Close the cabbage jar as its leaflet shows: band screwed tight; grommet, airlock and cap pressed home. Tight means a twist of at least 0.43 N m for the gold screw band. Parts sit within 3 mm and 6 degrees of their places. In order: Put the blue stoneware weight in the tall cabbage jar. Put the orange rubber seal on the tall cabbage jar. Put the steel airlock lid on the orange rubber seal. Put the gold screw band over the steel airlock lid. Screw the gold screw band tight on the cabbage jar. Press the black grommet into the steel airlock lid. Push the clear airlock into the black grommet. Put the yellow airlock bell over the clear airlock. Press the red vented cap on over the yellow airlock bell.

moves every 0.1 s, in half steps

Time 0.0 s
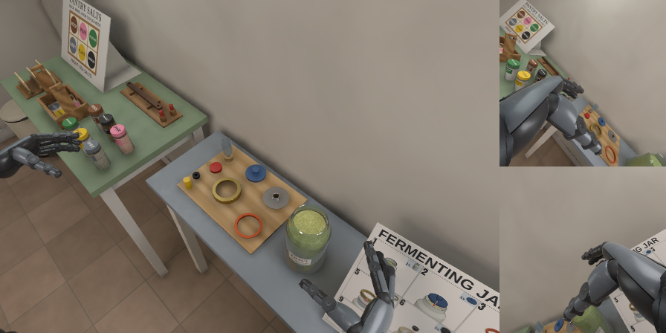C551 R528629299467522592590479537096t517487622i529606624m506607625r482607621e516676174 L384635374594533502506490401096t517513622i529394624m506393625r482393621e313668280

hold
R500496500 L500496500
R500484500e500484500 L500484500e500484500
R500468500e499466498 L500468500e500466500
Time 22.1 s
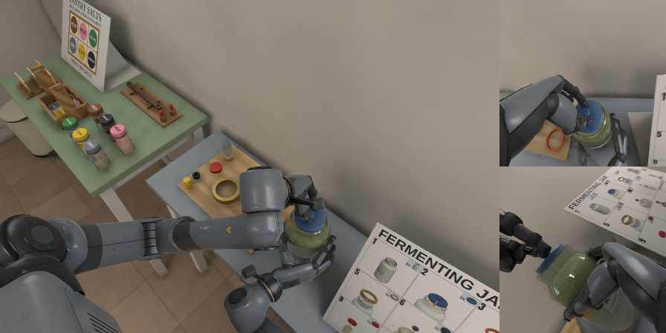C551 R524682339526509596597500474096t517487621i529609622m506606624r482606620e536640243 L524657343530594484473492404005t517468623i525439624m506455564r486457557e432667335

Ri499476506r500491502 L500510500
Ri499476506r500491502 L500510500
Ri499476506r500491502 L499510502
Ri499476506r500490502 L499510502
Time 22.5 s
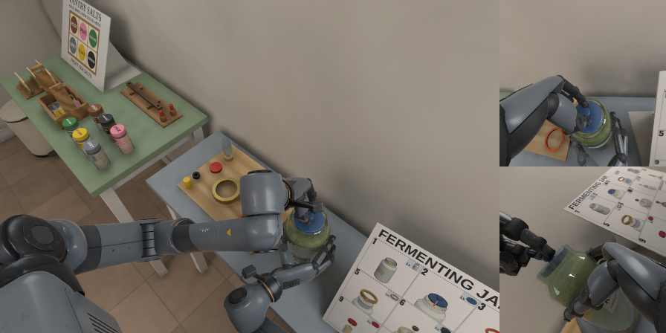C551 R524682339526509596597500474096t517487621i529609622m506606624r482606620e536640243 L524660344530594484473492404005t517468623i525439624m506455564r486457557e431668334

Ri499476506r499490502 L500510500
Ri499476506r499490502 L500510500
Ri499476506r499490502 L500510500
Ri499476506r499490502 L500510500
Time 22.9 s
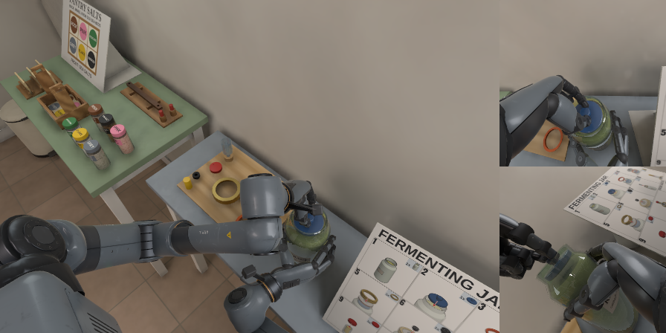C551 R524682339526509596597500474096t517487621i529609622m506606624r482606620e536640243 L524662344530594484473492404005t517468623i525439624m506455564r486457557e430669334

Ri499476506r499490502 L500512500
Ri500476506r499490502 L500512500
Ri500476506r499490502 L500510500
Ri500476506r499490502 L500510500
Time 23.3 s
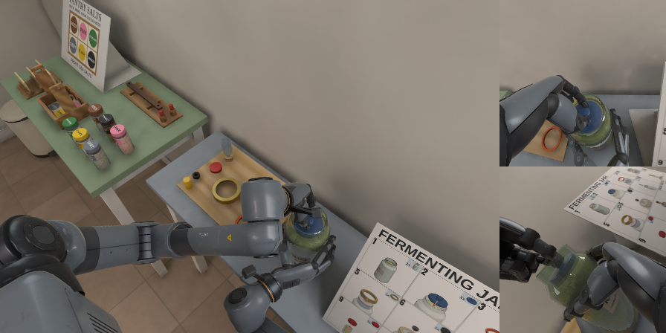C551 R524682339526509596597500474096t517487621i529609622m506606624r482606620e536640243 L524665344530594484473492404005t517468623i525439624m506455564r486457557e428669333

Ri500477506r499490502 L500508500
R500500500500500500500i500477506r499490502 L500498500
Ri500476506r499490502
Rt500530503i500476506r499490502 L500500500
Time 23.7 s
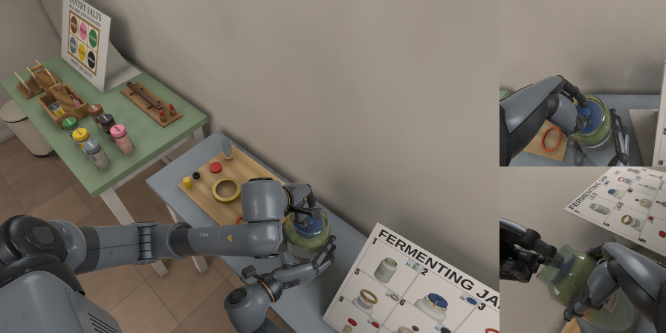C551 R524682339526508596597499474096t517487621i529609622m506606624r482606620e536640243 L524665344530594484473492404005t517468623i525439624m506455564r486457557e428670333

Ri500476506m500483502r499490502
Ri500477506r499490502
Ri500477506r499490502
Rt500531503i500476506m500483501r499490502 Lt504485495i499515494
Rt500532503i500475506r499490502 Lt501494498i499507498
Ri500476506r499490502 Lt500501500i500499500
Ri500477506r499490502 Lt500501500
Ri500477506r499490502 Lt500501500i500498500
Ri500476506r499490502 Lt500502500i500498500
Ri500476506r499490502 Lt500503500i500497500
Ri500476506r499490502 Lt501502500i500498500
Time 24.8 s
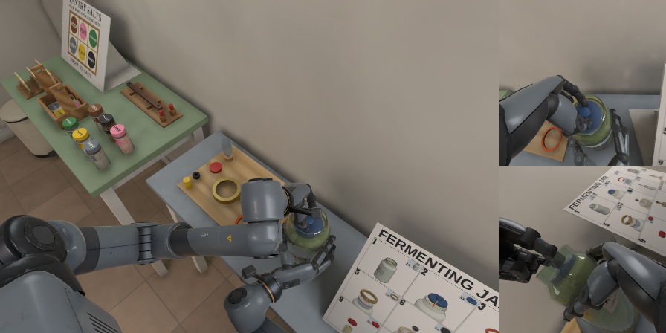C551 R524682339526509596597499474096t517487621i529608623m506606625r482605620e536640243 L524665343530594484473492404011t516472623i525435624m506455564r486457557e428670333

Ri500477506r499490503 Lt500503500m500501504r500502504
Ri500477506r499490503 L500492500i500499500m500500506r500501505
Ri500477506r499490502 L499478502i500498501m500500506r500501505
Ri500476506r499491502 L496462502t500501501m500500506r500501505
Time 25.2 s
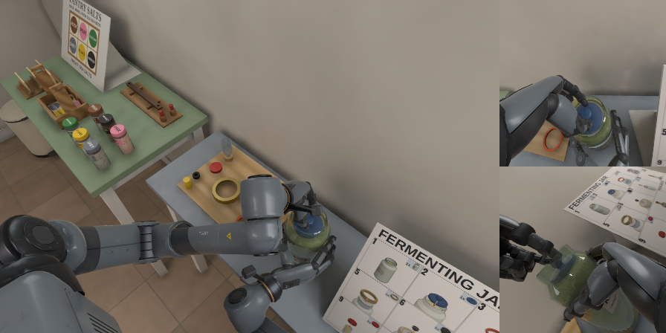C551 R524682339526509596597499474096t517487621i529610622m506606625r482605621e536640243 L523662344530594484473492404014t517475623i525433625m506456570r487458562e429669333

Ri500476506r499491502 L491450505m500501505r500501504
Ri500476506r499491502 L461470525505508507500r500501503
Ri500476507r499492502 L429504548511516515500
Ri500476506m500484501r499492502 L409536560513520519500m500500501r500500501
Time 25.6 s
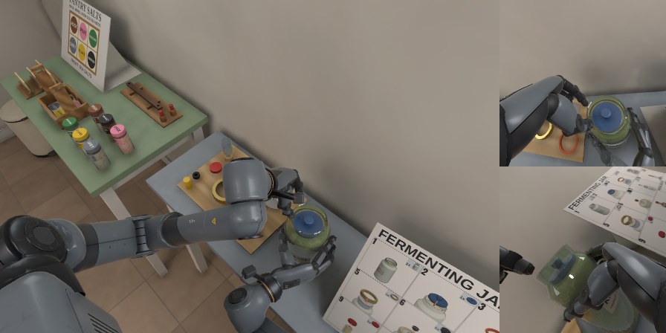C551 R524682339526509596597499474096t517486621i529609622m506606625r482605621e536640243 L515657349524596486468494405015t517475624i525432625m506457574r487460566e426668337

Ri500477506r499492502 L406556560513522519500r500500501e386506522
Ri500477506r499491502 L413574555513522519500
Ri500478506m500483501r499491502 L421586549516522518500
Rt499532503i500477506r499491502 L432594542514522517500
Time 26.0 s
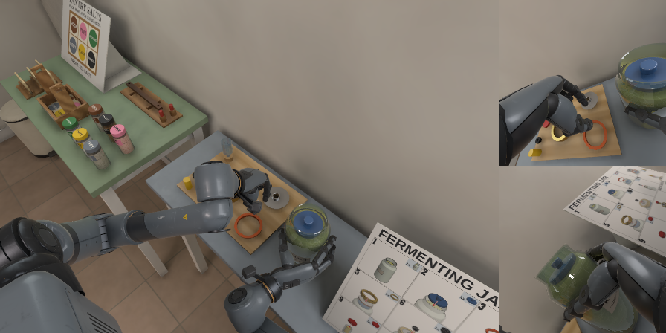C551 R524682339526509596597499474096t517487621i529609622m506606625r482605621e536640243 L493675362507600495451499413015t517475624i525432625m506457575r487460567e400669339

Ri500476506r499492502 L444598534513520516500
Ri500476506r499492502 L462588523508512512500
Ri500477506r499492502 L481570510
Ri500476507m500484501r499492502 L492542504
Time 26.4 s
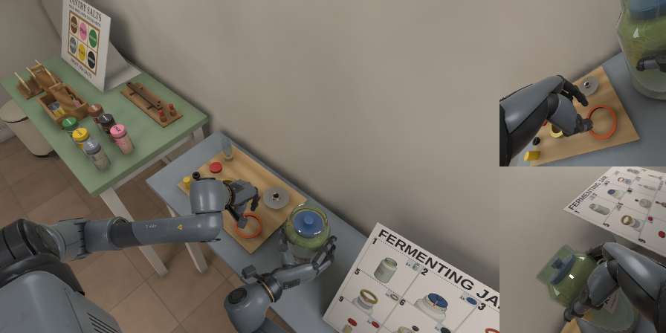C551 R524682339526509596597500474096t517487621i530610622m506606625r482605621e536640243 L486693366499600500444499417015t517475624i525432625m506457575r487460567e386668336

Ri500476507r498492502 L497516500
Ri500476506r498492502
Rt500532503i500477506r498492502
Ri500477506r498492502
Ri500476506r498492502
Ri500476506r498492502
Ri500476507r498492502 L503500500
Ri500476507r498493502
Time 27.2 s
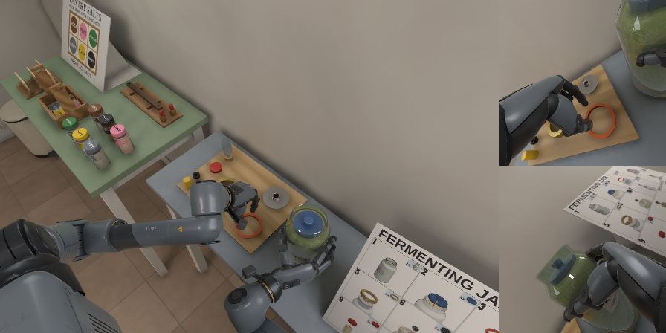C551 R524682339526509596597500474096t517487621i529609622m506606625r482605621e536640243 L486693366500600500445500417015t517475624i525432625m506457575r487460567e385668335

Ri500476506r498492502
Ri500477506r498492502
Ri500476506r498493502
Ri500476506r498493502 Lt500501500i500499500
Ri500476506r498493502 Lt500507501i501491502
Ri500476507r498493502 Lt500519501i502478502
Ri500476507r498493502 Lt500530500i502472500
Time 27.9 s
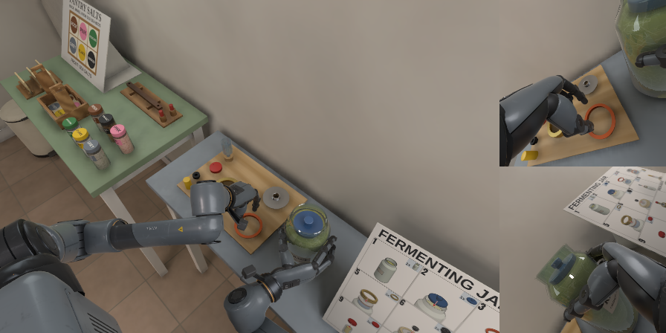C551 R524682339526509596597500474096t517487621i529609622m506606625r482606622e536640243 L486693366500600500445500417028t516483625i526421627m506457575r487460567e386668335

Ri500476506r498493502 Lt501529497i503474496
Ri500477506r498493502
Ri500476506r498493502
Ri500476506r498493501 Lt500503499
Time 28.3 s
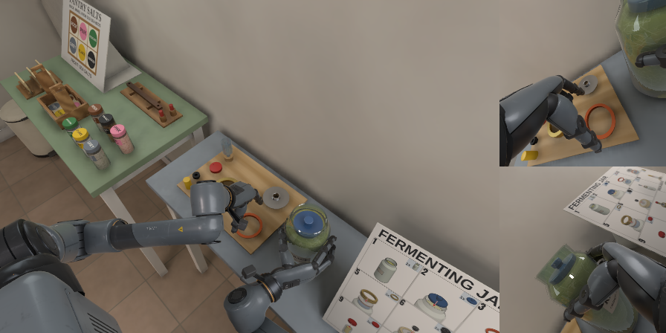C551 R524682339526509596597500474096t517487621i529610622m506606625r482606622e536640243 L486693366500600500445500417067t517511622i529399625m506457575r487460567e386668335

Ri500476506r498493501
Ri500476507r498494501
Ri500476507r498493502 L499514502t500499500i501497499
Ri500476506r498493502 L499538502501500498500e487498494
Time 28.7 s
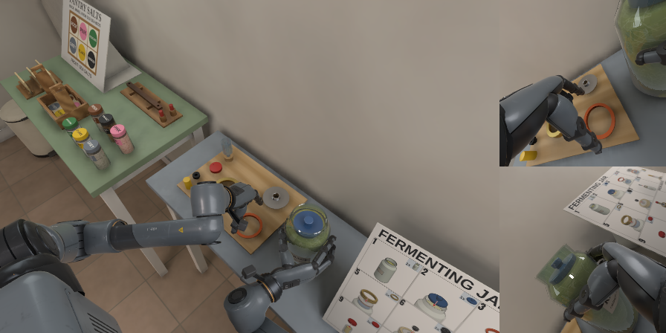C551 R524682339526509596597500474096t517487621i529609622m506606625r482606621e536640243 L486695367500600500445500417067t517512622i529399625m506457575r487460567e385668335

Ri500476506r498493502 L497554500
Ri500476506r498493502 L497556500
Ri500476506r498493502 L498546499
Ri500476506r498493502 L498532499
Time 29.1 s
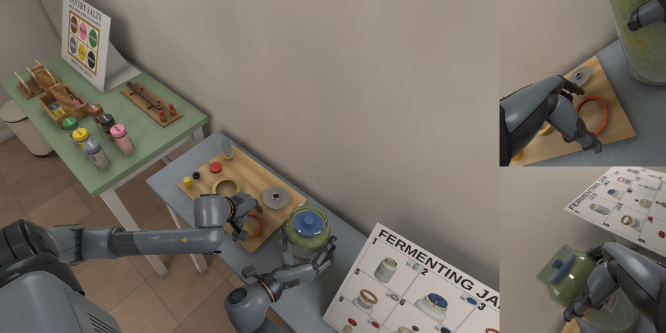C551 R524682339526509596597500474096t517487621i530610622m506606625r482606622e536640243 L486706367500600500445500417067t517511622i529399625m506457575r487460567e383669332

Ri500476507r498494502 L500518500
Ri500476507r498494501 L500508500500502500500
Ri500476506r498493501 L500502500
Ri500476506m500483501r498493501 Li500497499
Ri500476506r498493502 Li500497499
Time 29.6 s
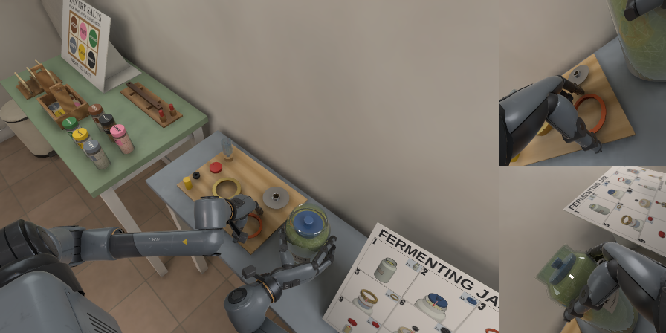C551 R524682339526509596597500474096t517487621i529610622m506606625r482605621e536640243 L486708367500600500444500417068t517511622i529398625m506457575r487460567e383669332

Ri500476506r498493502 Li500496499
Ri500476506m500484501r498493502
Ri500476507r498494502
Ri501476507r497494502 Lt499489502i499506501
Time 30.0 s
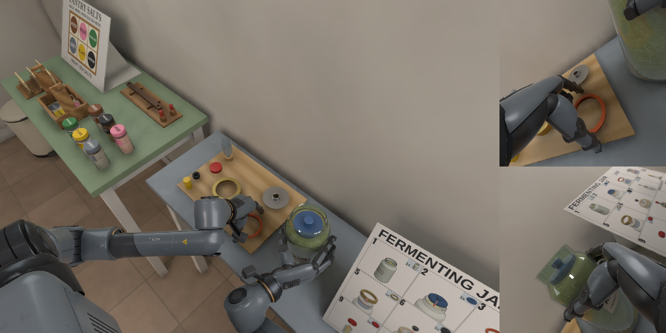C551 R524682339526509596597500474096t517487621i529609622m506606625r482606622e536640243 L486708367500600500444500417069t517511622i529395624m506457575r487460567e383669332

Ri501476506r497494502 Lt500485499i499512501
Ri501476506m500483501r497493501 Lt500489500i499515499
Ri501476506r497494501 Lt500494500
Ri501476506r497494501 Lt500494500i500502501
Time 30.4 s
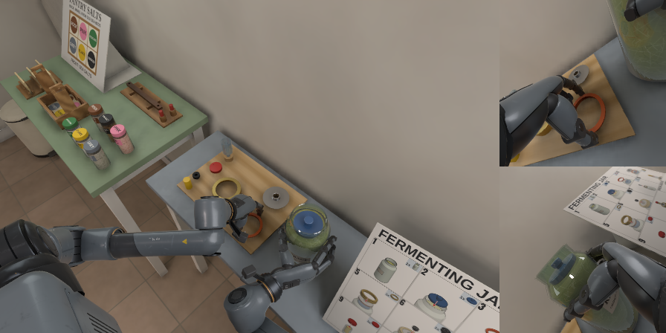C551 R524682339526509596597500474096t517487621i530610622m506606625r482606621e536640243 L486708367500600500444500417053t517501623i528406623m506457575r487460567e383669332

Ri501476507r497493502 Lt500489500i500505503m500500498r500500498
Ri501475507r497493502 Lt500487500i499508503m500500497r500500497
Ri501475506r497493502 Lt500491500i499512502m500500497r500500497
Ri501476506r497494502 Lt501493500i499511501m500500497r500500497
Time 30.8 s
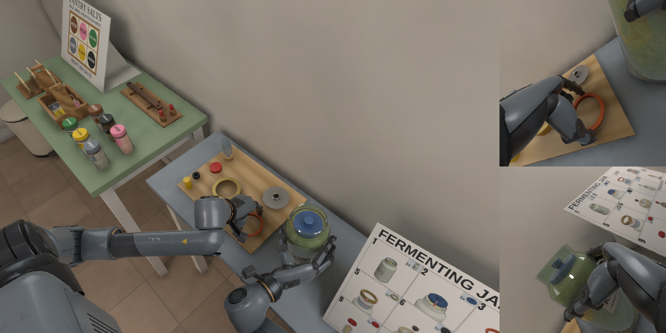C551 R524682339526509596597500474096t517487621i529610622m506606625r482606622e536640243 L486708366500600500444500417050t516496623i528403625m506456572r487460564e383669332

Ri501476506r497494501 Lm500500497r500500497
Ri501476506r497494501
Ri501476506r497494501 Lm500500497r500500497
Ri501475507r497493502
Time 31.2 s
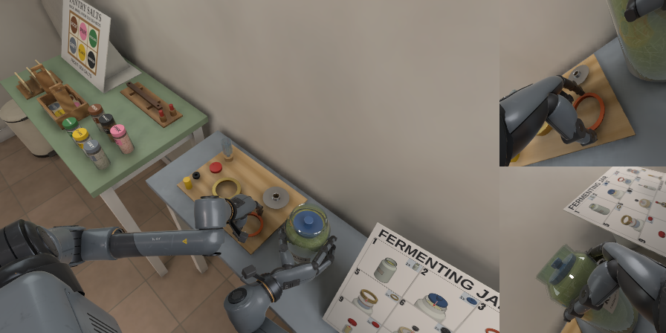C551 R524682339526509596597500474096t517487621i530610622m506606625r482606621e536640243 L486708367500600500444500417050t516496623i528404625m506456568r487460560e383669332

Rt501532503i501475507r497493502 L500498500m500500497r500499497
Ri501476506r497493502 L500488500
Ri501476506r497494502 L500476500m500500497r500499498
Ri501476506r497494501 L500464500
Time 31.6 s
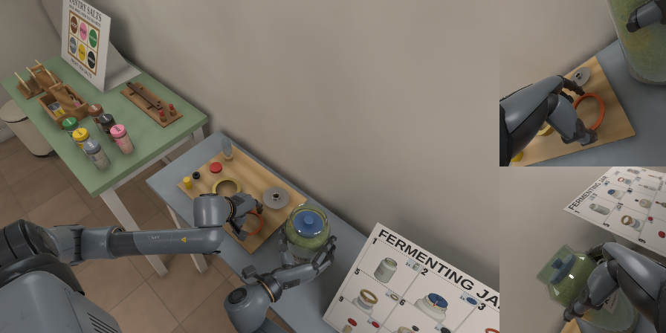C551 R524682339526509596597499474096t517487621i529610622m506606625r482606622e536640243 L486704366500600500444500417050t516496623i528404625m506456565r487458557e383668332

Ri501475506r497494501 L504448493500498500500
Ri501475507r497494501 L505426481m500499499r500499499
Ri501475507r497494502 L507410470500496500500e529500519
Ri501476506r497493502 L511402462500496500500e542500522
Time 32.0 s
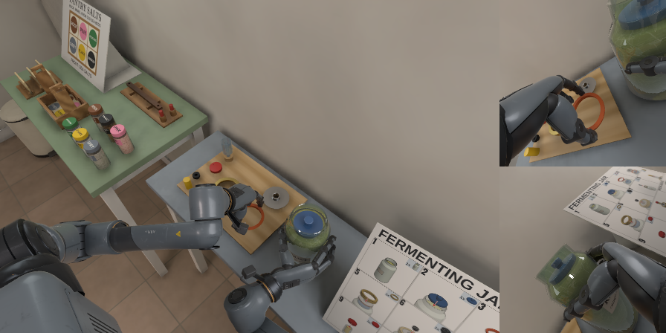C551 R524682339526509596597499474096t517487621i529609622m506606625r482606621e536640243 L487688361501600501446501416050t516496623i528404625m506455563r486457556e386668335

Rt500532503i501476506r497493502 L513400456499496502500e557502522
Ri501476506r497494501 L514398455499496502500
Ri501475506r497494501 L516412462499496502500
Ri501475506r497494501 L519438471499496502500
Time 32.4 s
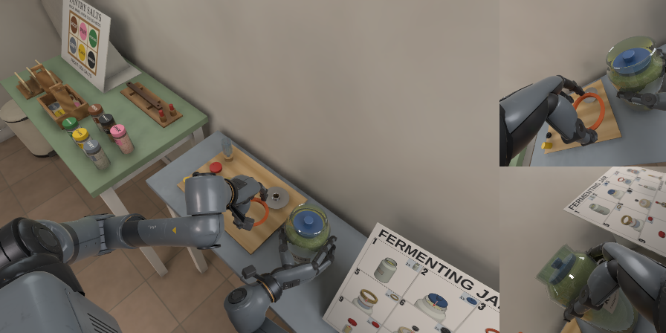C551 R524682339526509596597499474096t517487621i530610622m506606625r482605621e536640243 L490668353500600500449500414050t516496623i528404625m506455563r486457556e400669339

Ri501475507r497494502 L519456480
Ri501475507r497493502 L520460483500498500500e545484524
Ri501476506r497494502 L521460481e522430580
Ri501476506r497494501 L538460479500498500500e529388612
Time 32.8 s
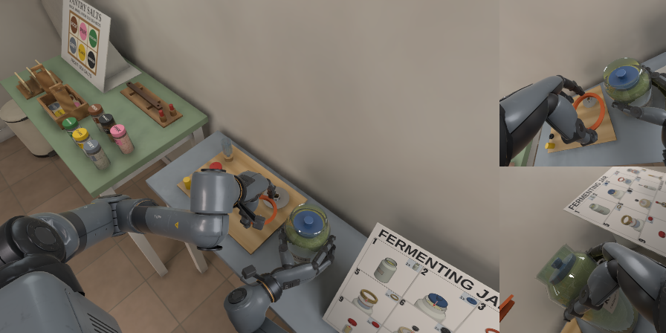C551 R524682339526509596597499474096t517487621i529608623m506606625r482606621e536640243 L495659348500600501450501414050t516496623i528404625m506455563r486457556e409662348

Ri501477506r497494501 L563458480499496502500e565376598
Ri501477506r497493502 L586466481499494502500e588390563
Ri501476506r497493502 L598482485e584408536
Ri501475506r497493502 L590500492498496499500e571426517
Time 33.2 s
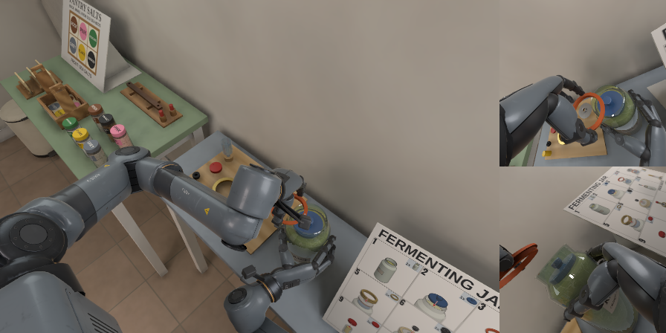C551 R524682339526509596597500474096t517487621i529609622m506606625r482606621e536640243 L512653345499600501452500412050t517496623i528404625m506455563r486457556e425638363

Ri501476506r497494502 L573510496e556442507
Ri501477506r497493502 L549520497498498499500e530466504
Ri501477506r497494501 L527528499e511492499
Ri501476506r497494501 L511524499
